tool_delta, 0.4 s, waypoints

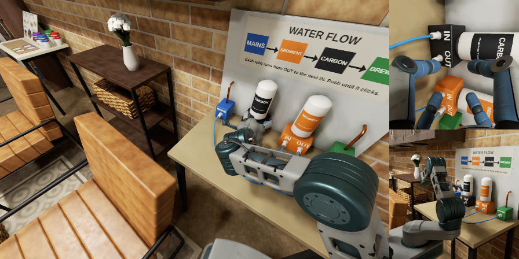R 269 509 507, 52 47 71, 77 -62 -15, 68, tips 0 -43 158, 43 0 157, 0 43 157, -43 0 158. Base. Camera 656, 0 72 70, 100 0 0

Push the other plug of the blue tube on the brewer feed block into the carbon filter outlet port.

R507507477500500500501t500500500i500500500m500500500r500500500 B500500500
